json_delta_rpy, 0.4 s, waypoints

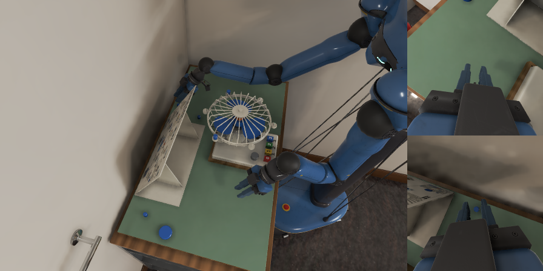R 798 -34 886, 57 33 -76, 50 -87 0, 28. L 409 385 906, 57 29 -77, 45 -89 0, 23. Base. Camera 453 770 1806, 14 -55 -82, -97 -26 0

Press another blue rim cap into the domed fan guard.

{"right": {"position": {"x": -0.9, "y": 1.6, "z": -11.8}, "rotation": {"roll": 0.0, "pitch": 0.6, "yaw": 0.0}}, "left": {"position": {"x": 0.5, "y": -0.1, "z": 0.2}, "rotation": {"roll": -0.2, "pitch": -0.1, "yaw": -0.3}}, "base": {"forward": -0.1, "left": -0.3, "turn_left": 0.0}}
